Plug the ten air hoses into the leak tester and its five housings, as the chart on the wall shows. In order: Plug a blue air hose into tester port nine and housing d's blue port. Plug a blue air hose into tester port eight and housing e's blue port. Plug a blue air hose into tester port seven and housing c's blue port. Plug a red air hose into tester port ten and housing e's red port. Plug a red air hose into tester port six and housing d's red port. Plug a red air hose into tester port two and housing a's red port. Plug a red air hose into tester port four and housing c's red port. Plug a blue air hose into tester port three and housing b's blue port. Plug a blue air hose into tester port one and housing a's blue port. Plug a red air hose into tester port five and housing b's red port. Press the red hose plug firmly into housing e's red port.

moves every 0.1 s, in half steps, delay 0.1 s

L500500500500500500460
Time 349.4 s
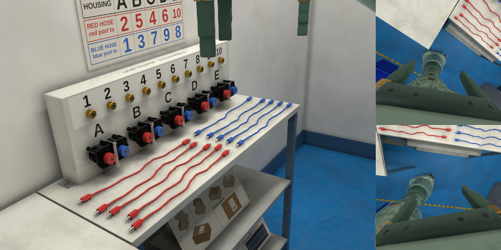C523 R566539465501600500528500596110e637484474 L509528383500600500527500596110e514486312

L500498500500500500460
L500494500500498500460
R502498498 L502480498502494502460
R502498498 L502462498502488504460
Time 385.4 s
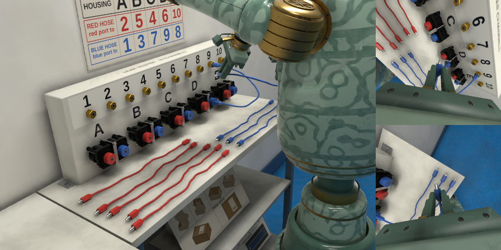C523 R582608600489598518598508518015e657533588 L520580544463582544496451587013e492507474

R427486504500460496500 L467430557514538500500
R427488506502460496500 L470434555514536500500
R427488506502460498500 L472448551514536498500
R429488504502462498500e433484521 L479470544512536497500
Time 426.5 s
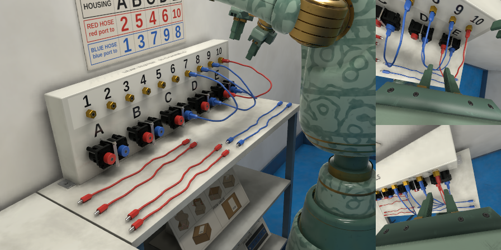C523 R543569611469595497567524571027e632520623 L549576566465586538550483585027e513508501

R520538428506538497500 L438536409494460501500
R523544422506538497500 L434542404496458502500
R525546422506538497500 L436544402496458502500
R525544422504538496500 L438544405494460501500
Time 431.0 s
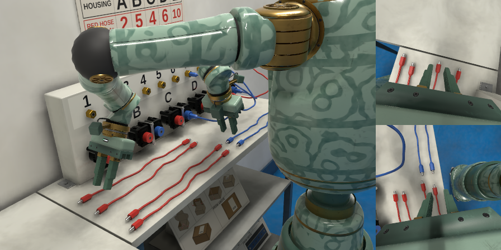C523 R524617499520594529582500443027e545546546 L437622436472587459418500557027e460531400

hold
hold
hold
hold
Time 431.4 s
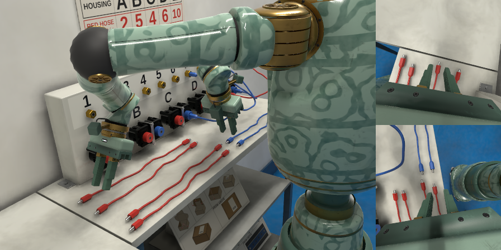C523 R524617498520594528582500443027e544546545 L437621435472587459418500557027e459531399

R498500502
R493502505 L502500500
R478510518 L500506500
R460518530 L498512500
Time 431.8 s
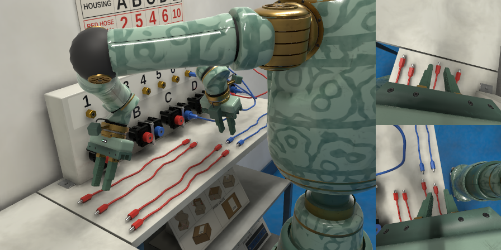C523 R522618500520594529582500443027e545546545 L437622435472587459418500557027e459532400

R441528544 L498518500
R426536554 L500522502
R419538559 L500524500
R419538559 L498524500
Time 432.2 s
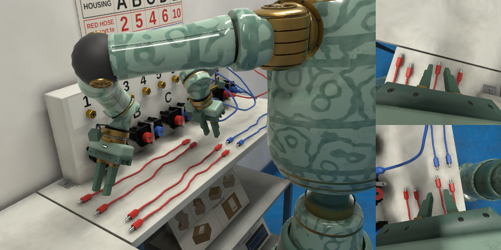C523 R507625510521594528582499443027e544548543 L437627435472587459418500557027e459535401

R432532551 L498520500
R449524539 L498514500
R470514521 L500506500
R487506509 L502502500
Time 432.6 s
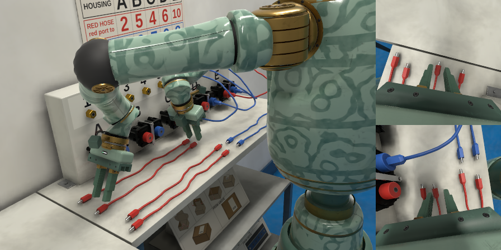C523 R496630519521594528582499443027e542551538 L436630435472587459418500557027e459537402

R496500502
L500500500
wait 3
R502502500 L500500500
R502506500 L500504500
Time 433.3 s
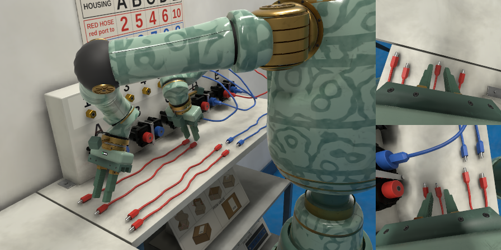C523 R495630519520594528582500443027e542551538 L436630435471587459418500557027e459537402

R502516502500500502500e506518501 L500516502
R500526502 L498528502
R500534504 L498534502
R500532502 L500532500
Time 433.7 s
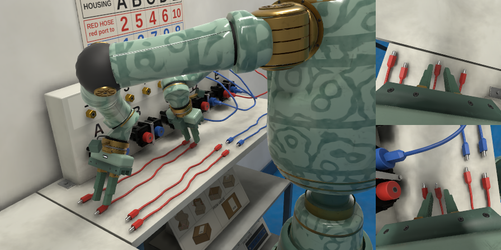C523 R495635520519594528582500443027e543555537 L436635436472587459418500557027e460540404

R502522500 L502520500
R500510500 L500510500
hold
hold
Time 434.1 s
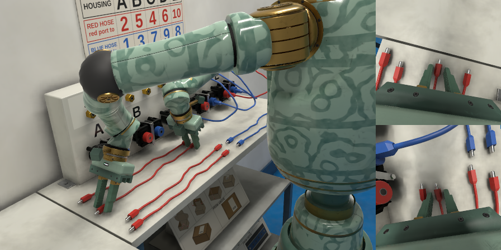C523 R495638520519594528582500443027e543557536 L436638436471587459418500557027e460542405

hold
R500500500500502500473 L502502500500500500473
hold
R500500500500500500500
